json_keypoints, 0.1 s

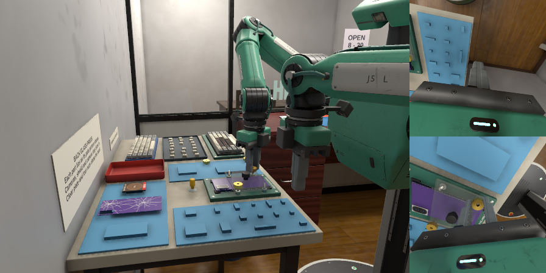R 440 -60 45, 0 0 -100, -82 -57 0, 23. L 447 258 137, 1 0 -100, -2 100 0, 0. Base. Camera 692 735 377, -12 -95 -27, -99 13 -1
{"right": {"points": [439.8, -60.0, 165.2, 457.6, -47.3, 45.3, 422.6, -71.9, 45.2]}, "left": {"points": [446.6, 257.4, 256.6, 447.0, 267.6, 136.6, 447.5, 247.6, 136.6]}, "base": [0.0, 0.0, 0.000]}

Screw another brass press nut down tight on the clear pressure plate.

{"right": {"points": [439.1, -60.1, 165.6, 457.2, -54.1, 45.6, 421.8, -65.6, 45.5]}, "left": {"points": [446.5, 257.1, 256.7, 447.0, 267.6, 136.8, 447.5, 247.2, 136.7]}, "base": [0.1, 0.0, 0.000]}
